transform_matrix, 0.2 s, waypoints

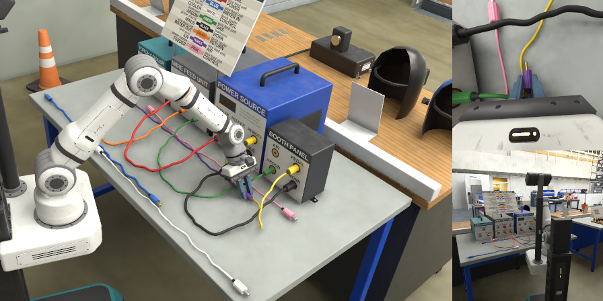R 661 -97 18, 21 -35 -91, -96 -27 -12, 18. Base. Camera 35 -1289 1162, 33 74 -59, 93 -36 7
matrix: 0.204 -0.957 0.208 0.661 -0.898 -0.267 -0.349 -0.097 0.389 -0.115 -0.914 0.018; gripper: 0.018
base: 0.000 0.000 0.000

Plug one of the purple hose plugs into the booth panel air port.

matrix: 0.210 -0.958 0.194 0.662 -0.896 -0.268 -0.354 -0.106 0.391 -0.099 -0.915 0.033; gripper: 0.000
